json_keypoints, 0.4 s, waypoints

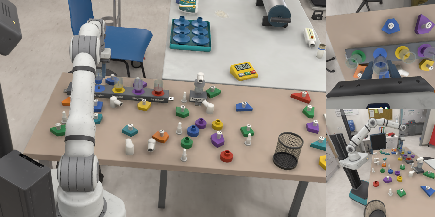R 619 384 107, 0 -1 -100, 48 -88 1, 40. Base. Camera -646 -695 1109, 70 41 -58, 54 -84 5
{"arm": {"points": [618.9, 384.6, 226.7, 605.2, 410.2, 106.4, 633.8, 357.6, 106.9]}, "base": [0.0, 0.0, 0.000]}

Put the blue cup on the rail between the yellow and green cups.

{"arm": {"points": [621.0, 387.0, 215.2, 611.2, 407.1, 95.1, 633.1, 366.8, 95.3]}, "base": [-0.1, 0.0, 0.000]}
